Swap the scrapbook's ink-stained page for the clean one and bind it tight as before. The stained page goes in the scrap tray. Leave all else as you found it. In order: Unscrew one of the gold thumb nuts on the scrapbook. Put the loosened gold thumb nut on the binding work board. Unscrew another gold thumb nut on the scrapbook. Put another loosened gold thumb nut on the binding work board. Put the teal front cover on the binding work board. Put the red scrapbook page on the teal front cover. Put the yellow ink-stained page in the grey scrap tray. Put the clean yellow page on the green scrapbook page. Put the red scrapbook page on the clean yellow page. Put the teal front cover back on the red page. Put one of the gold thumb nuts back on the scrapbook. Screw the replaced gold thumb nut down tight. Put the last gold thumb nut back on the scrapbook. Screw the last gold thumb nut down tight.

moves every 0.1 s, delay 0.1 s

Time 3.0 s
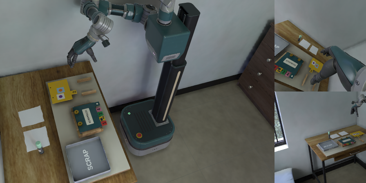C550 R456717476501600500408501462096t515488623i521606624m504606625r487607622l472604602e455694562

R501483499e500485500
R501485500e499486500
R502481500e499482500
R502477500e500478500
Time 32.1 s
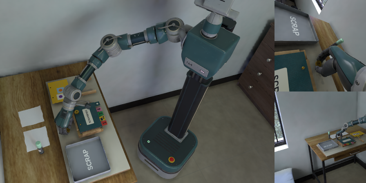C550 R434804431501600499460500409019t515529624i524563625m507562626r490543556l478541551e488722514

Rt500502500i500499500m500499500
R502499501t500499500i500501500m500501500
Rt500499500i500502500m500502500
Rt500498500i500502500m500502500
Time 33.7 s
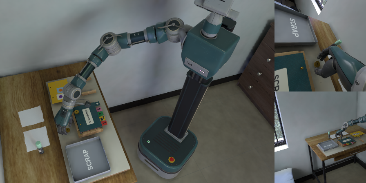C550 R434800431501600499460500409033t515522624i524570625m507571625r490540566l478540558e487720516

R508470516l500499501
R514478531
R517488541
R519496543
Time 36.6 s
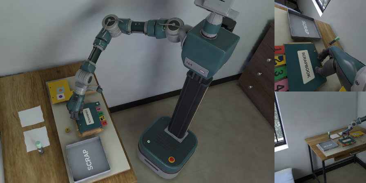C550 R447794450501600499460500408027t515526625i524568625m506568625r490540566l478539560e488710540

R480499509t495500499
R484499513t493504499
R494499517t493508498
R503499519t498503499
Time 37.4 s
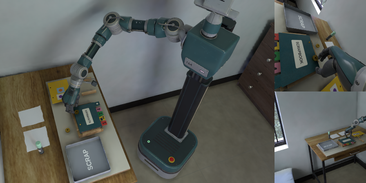C550 R441794460501600499459499409029t514526624i523571626m506568625r490540566l478539560e490708545

R533500489i501493499
R522500490t500499500i500495499
R506501488i500499500m500494499
R495500484m500498500
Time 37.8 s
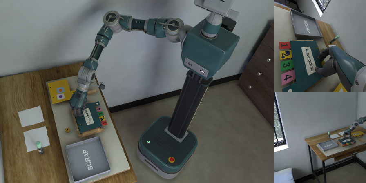C550 R451794455501600499460499409028t515525624i524567625m506569625r490540566l478539560e489708544

R491500485
R485499496m500501500
R480498506
R479498509
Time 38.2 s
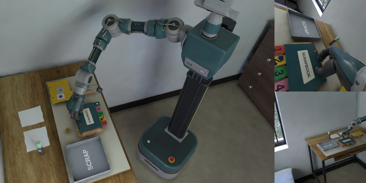C550 R447794450501600499460500408028t515525624i524568625m506568625r490540566l478539560e488709540

R480499509
R485499513t494506499
R494499517t494508499
R503499519t499503500
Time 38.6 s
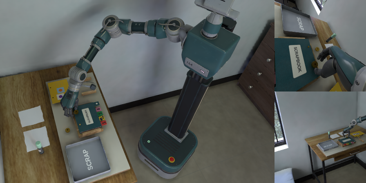C550 R438794456501600499460500408029t515524624i524568625m506569625r490540566l478539560e489710541

R508497514
R517498502t501499500
R525499492
R533500488e499495501
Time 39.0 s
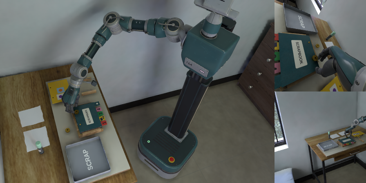C550 R441793460500600498459499409030t515526624i523572626m506569625r490540566l478539560e489708545

R534501489i501493499
R521500490m501495499
R505500488i500499500m500493498
R495500484i500501500m500498499
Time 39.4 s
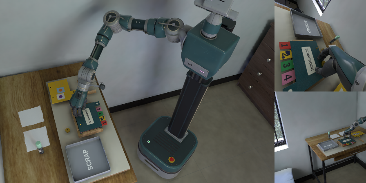C550 R451794455501600499460500408028t515525624i524567625m506569625r490540566l478539560e489707544

R491500484i500501500
R486499495
R481498507m500501501
R479499511
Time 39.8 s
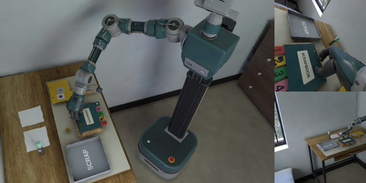C550 R446794451502600499460500408028t516525624i524568625m506568625r490540566l478539560e488709540

R479499509
R484499512
R494499516t494508499
R503499519t498503500
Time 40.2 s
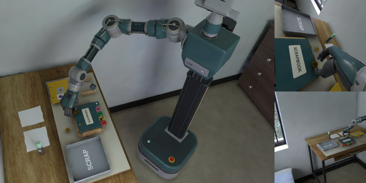C550 R438794455501600499460499409031t516523625i524568625m506569626r490540566l478539560e488710540

R509497515t500501500
R517498503
R525499492t501499500
R532500487i500497500
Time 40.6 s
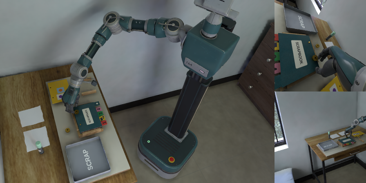C550 R440793460501600499459499409029t514526624i523571626m506569626r490540566l478539560e489708545

R534500489i500492499
R522500490e498499495
R506500489i500499500m500493498
R498500490i500501500m500498499
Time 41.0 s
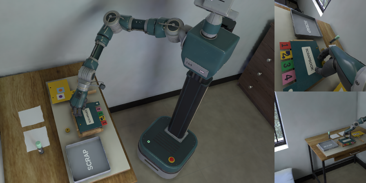C550 R451793455501600499460499408028t515525624i523567625m506569626r490540566l478539560e489707544

hold
Rm500501500
hold
hold
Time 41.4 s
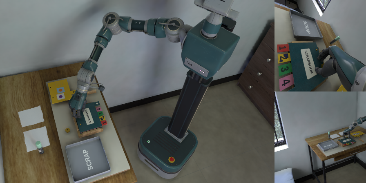C550 R450794453501600499460500408028t515525624i523568625m506568625r490540566l478539560e489708543

hold
R498500493
R492500489
R485499496
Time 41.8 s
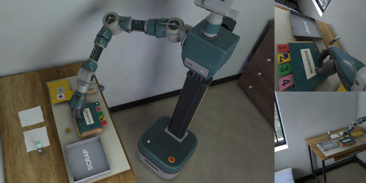C550 R449794451501600499460500408028t515525624i523568625m506568625r490540566l478539560e488709541

R480499506
R479500510
R479499510
R484499513t494505499
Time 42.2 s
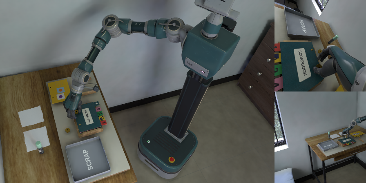C550 R441794453502600499460500408035t521519625i523568625m506568625r490540566l478539560e488710539

R494500517500500501500t494508499
R503499519t498503499
R509497515t499500500
R517498502t501499500
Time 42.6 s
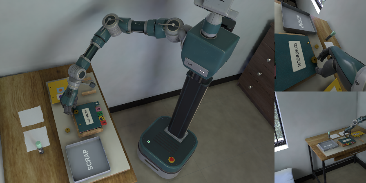C550 R438794459501600499459500409027t514526624i523568625m506568625r490540566l478539560e489709543

R525500491
R532500487i501498500
R534500489
R521500490i501495499
